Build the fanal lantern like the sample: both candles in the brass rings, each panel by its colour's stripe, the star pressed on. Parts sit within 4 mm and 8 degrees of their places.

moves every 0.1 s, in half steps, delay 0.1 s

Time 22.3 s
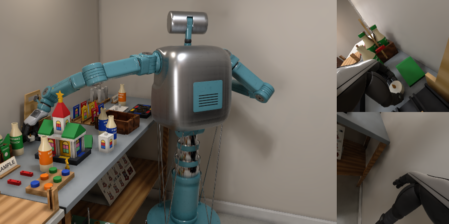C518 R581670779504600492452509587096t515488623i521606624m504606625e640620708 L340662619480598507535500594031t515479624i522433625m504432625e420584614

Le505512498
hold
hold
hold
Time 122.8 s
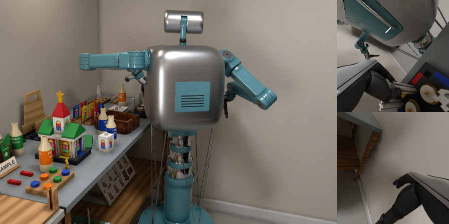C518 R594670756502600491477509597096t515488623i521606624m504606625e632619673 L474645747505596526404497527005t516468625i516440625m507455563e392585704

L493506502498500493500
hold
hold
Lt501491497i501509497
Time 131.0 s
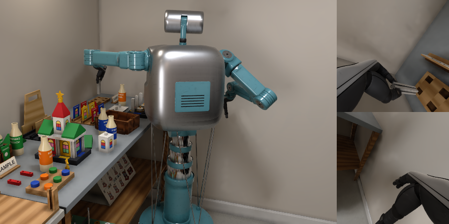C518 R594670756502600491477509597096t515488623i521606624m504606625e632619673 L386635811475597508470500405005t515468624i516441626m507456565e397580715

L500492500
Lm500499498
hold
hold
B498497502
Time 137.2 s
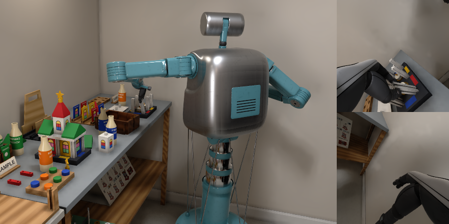C518 R624670756504600492452509587096t515488623i521606624m504606625e682620685 L465643728488596524475520405005t515468624i516441626m507455563e443582627

L515500495503498514500
L510500495503500510500
L506500496502500505500
L502502501497500503500e497494508
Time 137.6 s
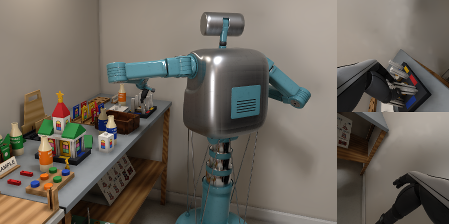C518 R624670756504600492452509587096t515488623i521606624m504606625e682620685 L467643727482595526474520406005t515468624i516441626m507455563e443583627

L502502507490500503500
L502502511489500502500
L504506512489500502500
L504506512488500504500
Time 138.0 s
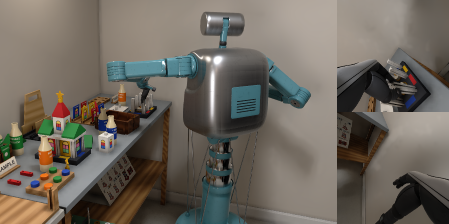C518 R624670756504600492452509587096t515488623i521606624m504606625e682619685 L468643728480596520474514405005t515468624i516441626m507455563e443582631

L504506512488500504500
L502506511489500502500
L503506510490500503500
L504506508492500504500
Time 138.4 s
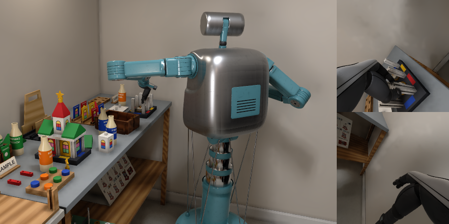C518 R624670756504600492452509587096t515488623i521606624m504606625e682619685 L468645731477597512473505404005t515468624i516441626m507455563e442582637

hold
L499500502498500499500
L500500500
hold
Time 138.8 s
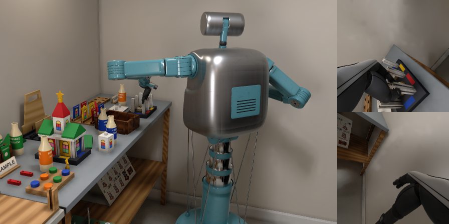C518 R624670756504600492452509587096t515488623i521606624m504606625e682619685 L469645731476597509473502404005t515468624i516441626m507455563e441582640

Lt501493499i501507498
Lt500498500i500502500
Lt500501500i500499500
Lt500501500i500499500
Lt500502499i500498499
Lt500502500i499498500
Lt500507500i499492500m500500502
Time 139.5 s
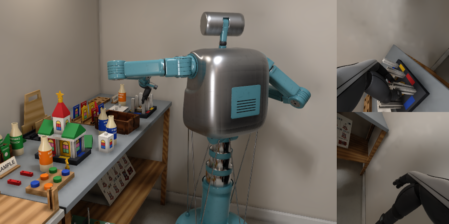C518 R624670756504600492452509587096t515488623i521606624m504606625e682619685 L469645731477597509473502404008t515470624i516439625m507455563e441582640

Lt500506500m500501505
Lt500503500m500501504
Li500498500m499501507
Lm499500504
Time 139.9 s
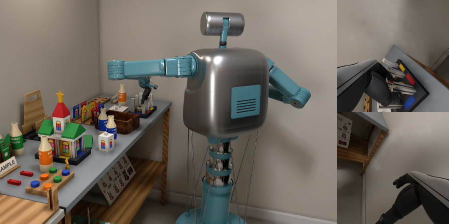C518 R624670756504600492452509587096t515488623i521606624m504606625e682619685 L469645731477597509473502404017t515476624i515431626m507456567e441582640

Lm499499504
L500498500m500500502
L500490500m500500502
L500480500m500500502
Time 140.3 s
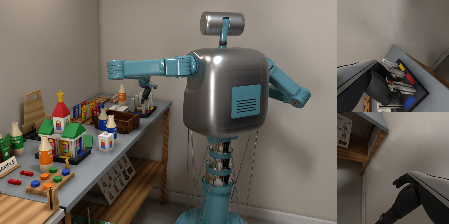C518 R624670756504600492452509587096t515488623i521606624m504606625e682619685 L469645731477597509473502404017t515475624i515431626m506456571e441582640

L500466500m500500502
L500456500m500500502
L500462500
L500476500
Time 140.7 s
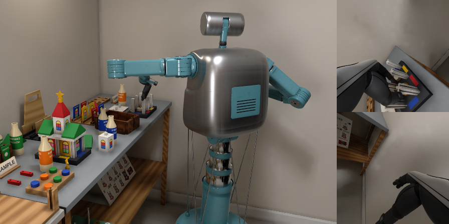C518 R624670756504600492452509587096t515488623i521606624m504606625e682619685 L469639731477597509473503404017t515475624i515431626m506457573e441580639

L500490500
hold
hold
hold
Lt500501500i500498500m500500501
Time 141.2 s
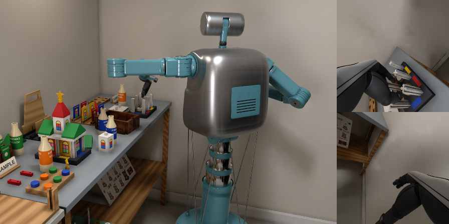C518 R624670756504600492452509587096t515488623i521606624m504606625e682619685 L469635731476597509473502404017t515475624i515431626m506457574e441579639

Lt500510502i501488502m500501512
Lt500523502i502476501m498487535
Lt500532500i504470499m497457548
Lt501528497i506477497m498445537
Li504486497m500454517
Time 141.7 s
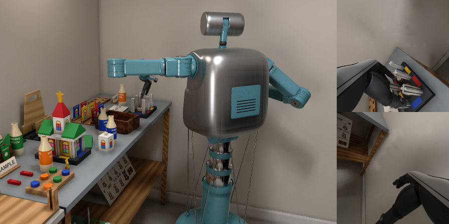C518 R624670756504600492452509587096t515488623i521606624m504606625e682619685 L469635731477597509473502404053t515495626i517408627m504446608e441579639

Lm501475502
Lm500486500
Lm500492500
Lm500500501
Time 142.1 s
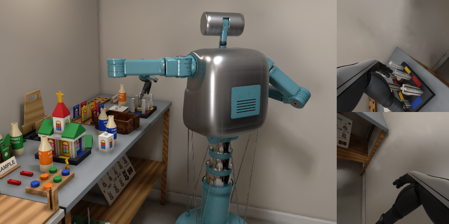C518 R624670756504600492452509587096t515488623i521606624m504606625e682619685 L469635731477597509473502404096t515512623i521394624m504396625e441579639

L494496498t500495501i500506501m500510500
L485488495t500489501i500511501m500511499
L464486487500496500500t499487501i500512501m500511499
L440486477498488499500t499487500i501512500m500511500
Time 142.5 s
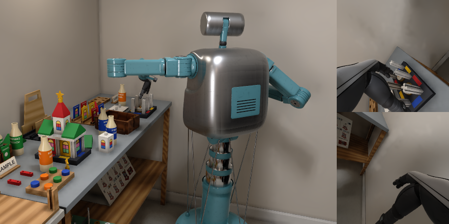C518 R624670756504600492452509587096t515488623i521606624m504606625e682619685 L466634730477597509474502404086t516505624i521403625m504404625e442579636

L427490472499478497500t500488500i501512500m500512500
L425492473498470495500t500488500i500511500m500512500
L430496475498464495500t500487500i500512500m500512500
L436496477498462493500t500489500i500512500m500512500
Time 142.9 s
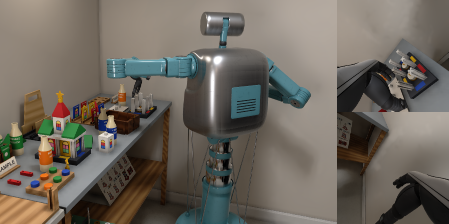C518 R624670756504600492452509587096t515488623i521606624m504606625e682619685 L453632725478597504488502401061t515492624i521416625m504417625e442578630

L440498478498462493500t500490500i500512500m500512500
L444500480499464496500t500491500i500512500m500511500
L445500480499464496500t500491500i500506500m500505500
L447498481500464494500t500499500i500501500m499500500
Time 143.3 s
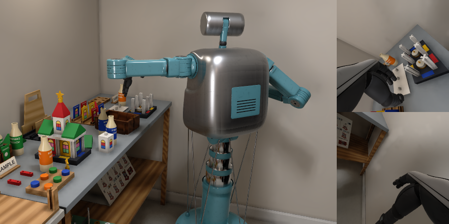C518 R624670756504600492452509587096t515488623i521606624m504606625e682619685 L439632720482598497518501402031t515478624i521432626m504433625e444578625

L450500480500464494500t500497499i500504499m500502500
L450500480500462494500t500498500i500502500m500502500
L447500481502462494500t500498500m500501500
L447500481501464496500t500494499i500503499m500501499
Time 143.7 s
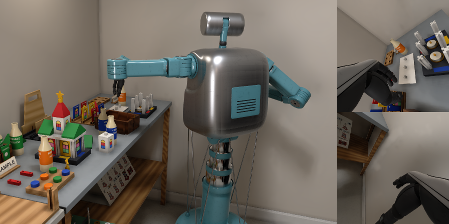C518 R624670756504600492452509587096t515488623i521606624m504606625e682619685 L428631716489599494545499411024t515474624i521435625m504434625e444577624

L449500482501464496500t500499500i500501500m500501500
L449500482502464494500t500497500i500503500m500502500
L448502479502464494500t500501501i500498501m500500501
L446504479504462495500e497492501
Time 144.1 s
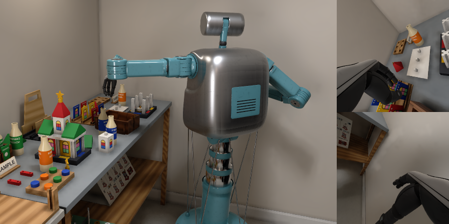C518 R624670756504600492452509587096t515488623i521606624m504606625e682619685 L419631712494600493564499423021t515472624i521436625m504435625e444578624

L446504479503462497500i500498500m500499500
L444502480503464497500
L440508477504464495500
L435510474506464496500
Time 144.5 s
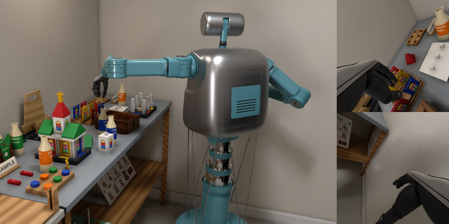C518 R624670756504600492452509587096t515488623i521606624m504606625e682619685 L405633707500600495584497447022t515472625i521435625m504435625e443577625

L433514474505466498500
L435520474503470499500
L444524478503480499500
L459528483
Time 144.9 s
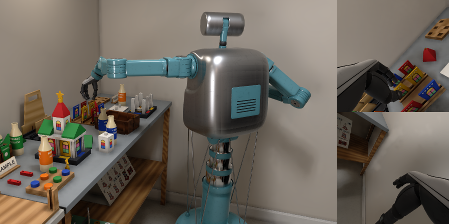C518 R624670756504600492452509587096t515488623i521606624m504606625e682619685 L393635702504600498594496466023t515472625i521435625m504435625e443577627

L476524489
L489520494
L496512499499500502500
hold
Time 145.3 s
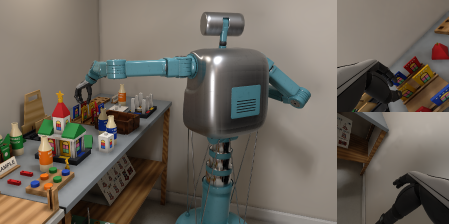C518 R624670756504600492452509587096t515488623i521606624m504606625e682619685 L387641700504600499595496469023t515472625i521435625m504435625e443579629

hold
L502502501
L500512500
L501522498
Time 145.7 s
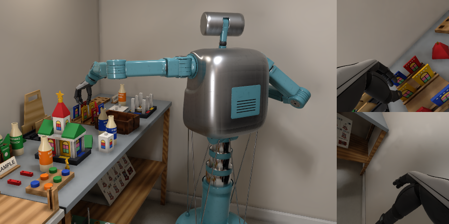C518 R624670756504600492452509587096t515488623i521606624m504606625e682619685 L387641700503600499595497469023t515472625i521435625m504435625e443579629

L501532498499500497500
L500536500
L500530500
L500520500
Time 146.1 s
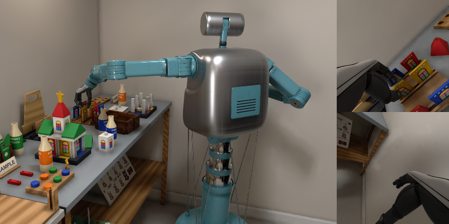C518 R624670756504600492452509587096t515488623i521606624m504606625e682619685 L387647700505600498595495469023t515472625i521435625m504435625e443580630

hold
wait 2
L500500500
Lt500496500i500503500m500503500
Lt500494500i500505500m500505500
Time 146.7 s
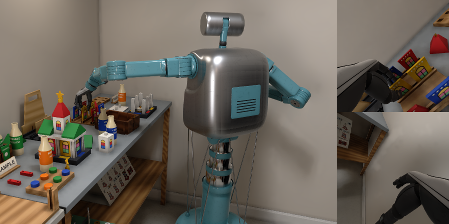C518 R624670756504600492452509587096t515488623i521606624m504606625e682619685 L387650700504600498595495469022t515472625i521435625m504435625e442581631

Lt500494500i500505500
Lt500494500i500506500m500505500
Lt500495500i500506500m500505500
Lt500495500i500506500m500505500
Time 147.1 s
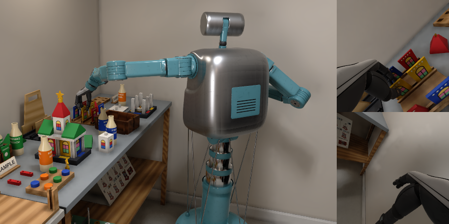C518 R624670756504600492452509587096t515488623i521606624m504606625e682619685 L387650700504600498595495469011t515466625i521440626m504440625e442581631

Lt500495500i500506500m500505500
Lt500494500i500506500m500505500
Lt500499500i500501500m500505500
Lt500494498i499504498m500501499
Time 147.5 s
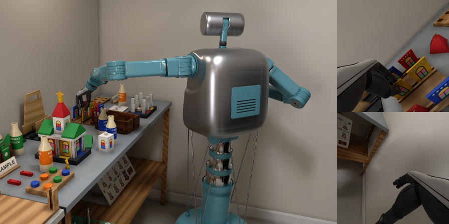C518 R624670756504600492452509587096t515488623i521606624m504606625e682619685 L387650700504600499595495469001t515462626i522446627m504446626e442581631

Lt501490496i499506497m500501498
Lt501485495i499506497m501501498
L500500500i500505497
L500494500t501486495i500505497
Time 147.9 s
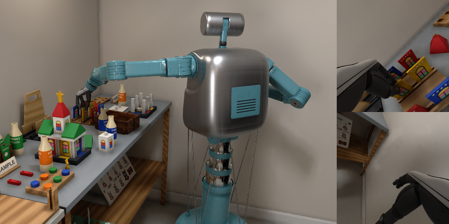C518 R624670756504600492452509587096t515488623i521606624m504606625e682619685 L387650700504600498595495469000t515462625i521448626m504446625e442581631

L498488499i500505497
L498478499
L500472500
L499472502
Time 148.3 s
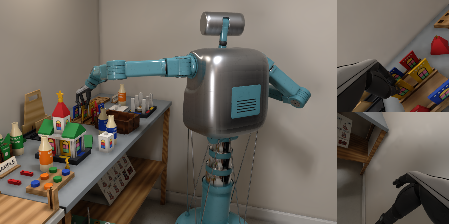C518 R624670756504600492452509587096t515488623i521606624m504606625e682619685 L387647699504600498595495470000t515462625i521448626m505446625e443580630

L499478502
L500488500t503487496i500503498
hold
hold
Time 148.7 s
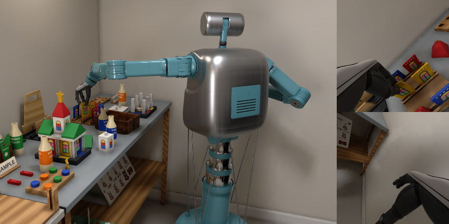C518 R624670756504600492452509587096t515488623i521606624m504606625e682619685 L387643700504600499595495469000t514462625i521449626m505445625e443580629

hold
L500488500
L501472503
L510448508
L521428514502498501500
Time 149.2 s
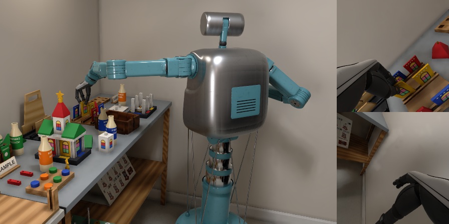C518 R624670756504600492452509587096t515488623i521606624m504606625e682619685 L387639700504600498595495469000t514462625i521449626m505445625e443578629

L538422524502496501500
L556424535502496501500t504486496i499503498e497480508
L570436547500494500500e496478516
L579450552501494498500
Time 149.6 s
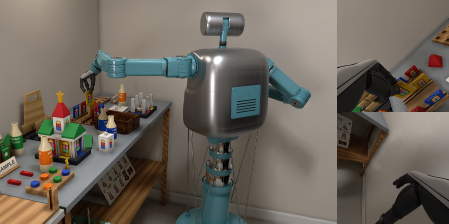C518 R624670756504600492452509587096t515488623i521606624m504606625e682619685 L395625705504600500596496471000t515462625i521449626m505445625e443576629

L585466554503494499500
L589476555502492501500
L590482558502492501500
L589488560503494499500
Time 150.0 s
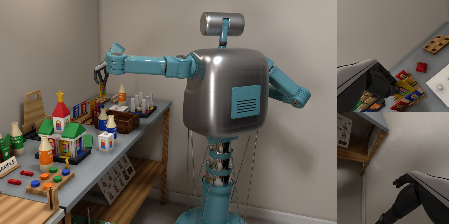C518 R624670756504600492452509587096t515488623i521606624m504606625e682620685 L413616716503600502597497476000t515462625i521449626m505445625e442573636

L590494558503494499500
L590498558502492501500
L592500558502492501500e506490577
L592502558503492499500
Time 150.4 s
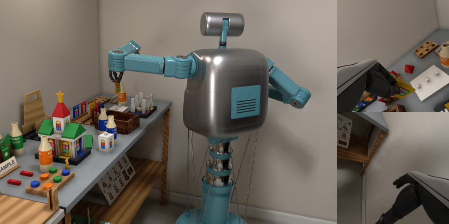C518 R624670756504600492452509587096t515488623i521606624m504606625e682620685 L432614728503600504598498482000t515462625i521449626m505445625e441572650

L590502558503492499500
L590506558502494501500
L592506558502494501500e531486590
L590510558e539466586
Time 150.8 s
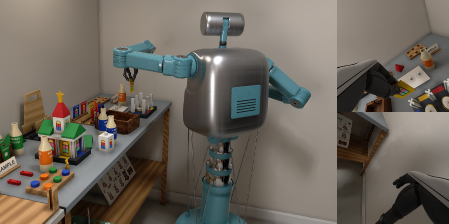C518 R624670756504600492452509587096t515488623i521606624m504606625e682619685 L451615741502600506599499487000t515462625i521449626m505445625e445571668

L581512552502496501500e544466579
L572514547502496501500e543474569
L557518535e538480554
L542522526e527494537
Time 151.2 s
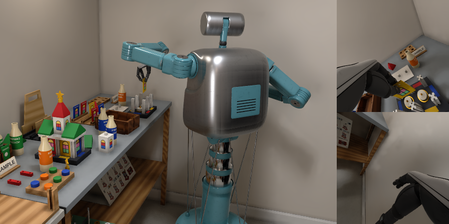C518 R624670756504600492452509587096t515488623i521606624m504606625e682619685 L469617752501600507600499490000t515462625i521449626m505445625e454565685

L522518514t505486495i500504498
L510516508
hold
L500504500
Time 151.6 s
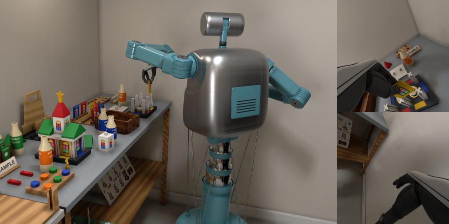C518 R623670756504600492452509587096t515488623i521606624m504606625e682620685 L475622756501600507600499491000t515462625i521449626m505445625e458565691

hold
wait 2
L501502498500502500500
L499504497501504498500
L499508497
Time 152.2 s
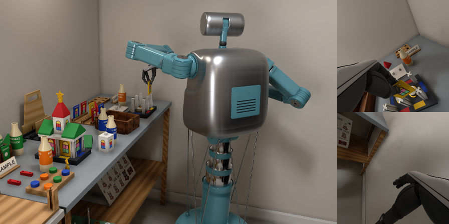C518 R624670756504600492452509587096t515488623i521606624m504606625e682620685 L475622756502600507599499490000t515462625i521449626m505445625e458565691

L498508499
L500508500
L500508500
L499506497
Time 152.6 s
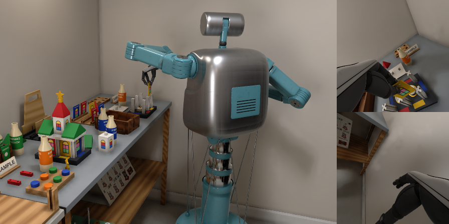C518 R624670756504600492452509587096t515488623i521606624m504606625e682620685 L475624755502600507599498489000t515462625i521449626m505445625e457566690

L499502496499500502500
L500504500495500502500
L502506507490500503500
L503508510490500503500
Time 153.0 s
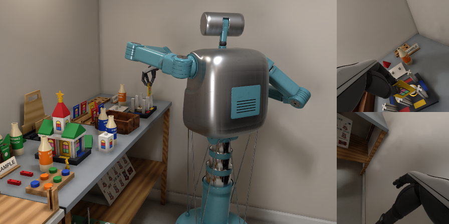C518 R624670756504600492452509587096t515488623i521606624m504606625e682620685 L475625755502600506599499489000t515462625i521449626m505445625e458567690

L505506510490500503500
L504504508493500502500
hold
hold
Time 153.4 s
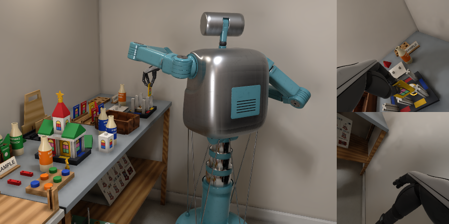C518 R624670756504600492452509587096t515488623i521606624m504606625e682620685 L476626757500600499599500489000t515462625i521449626m505445625e461567694

hold
hold
L500510500
L498520499
L498530499
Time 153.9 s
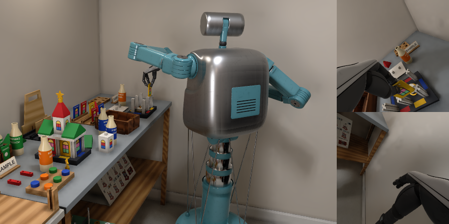C518 R624670756504600492452509587096t515488623i521606624m504606625e682620685 L476627757500600499599500489000t515462625i521449626m505445625e461567695

L499536502
L499542502
L500546500e504516506
L500544500500502500500
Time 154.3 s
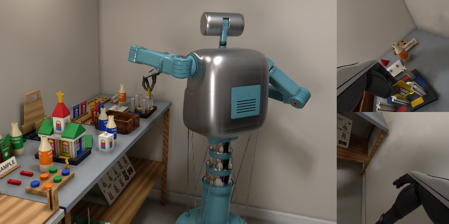C518 R624670756504600492452509587096t515488623i521606624m504606625e682620685 L475634757500600499599500489000t515462625i521449626m505445625e461572695

L500542500
L500534500
L500524500
L500516500
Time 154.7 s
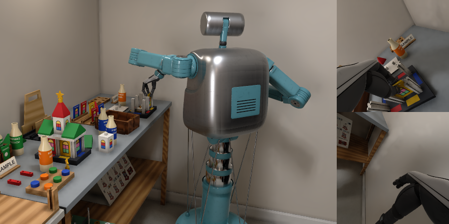C518 R624670756504600492452509587096t515488623i521606624m504606625e682619685 L475644757500600499599500488000t515462625i521449626m505445625e462576696

L500512500
hold
L500502500
hold
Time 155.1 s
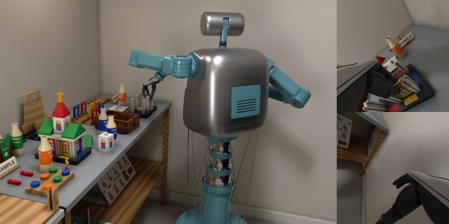C518 R624670756504600492452509587096t515488623i521606624m504606625e682619685 L475646757500600499599500488000t515462625i521449626m505445625e462577696

hold
Lt502493498i500502500m500501500
Lt500501500i500499500m500501500
Li500499500m500499500
Lt500502500i500499500m500498500
Lt500502500i500498501m500497500
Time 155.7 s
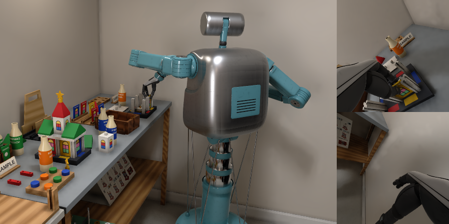C518 R624670756504600492452509587096t515488623i521606624m504606625e682619685 L475646757500600499599500488003t515464625i521447626m505445625e462577696

Lt500503500m500497500
Lt500507500i500487501m500492500
Lt500507499i499490499m500491500
Li500490499m500494500
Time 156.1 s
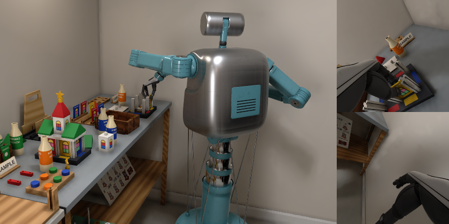C518 R624670756504600492452509587096t515488623i521606624m504606625e682619685 L475646757500600499599500488010t515467625i522443627m505441625e462577696

Li500496498
hold
hold
hold
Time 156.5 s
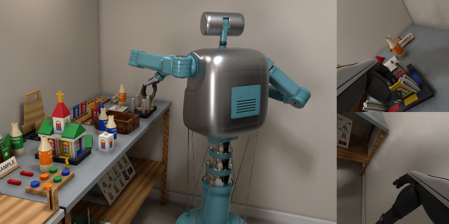C518 R624670756504600492452509587096t515488623i521606624m504606625e682619685 L475646757500600499599500488022t515472624i521434625m505435625e462577696

hold
L500494500
L500482500
L494464498
L485446495
